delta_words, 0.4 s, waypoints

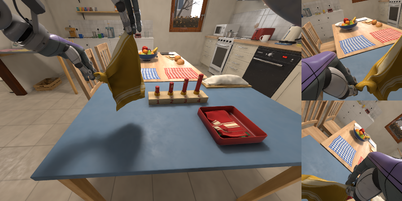R -60 4 352, 19 98 5, -6 -4 100, 0, tips 16 43 122, 22 55 125, 4 52 123, -13 51 122. L -201 133 344, 40 92 5, 7 3 -100, 0, tips 14 -41 125, 23 -51 126, 5 -47 125, -12 -47 122. Base. Camera 338, 0 57 82, 100 0 0

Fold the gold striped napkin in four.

R right 4 down 23 away 7 tipaway 3 ccw 1 tipleft 5t501515493i498488495m500499499r500501500 L left 33 up 30 away 5 tipaway 2 ccw 1 tipleft 11 open 1t503481493i497512495m500505497r500499500 B501500500
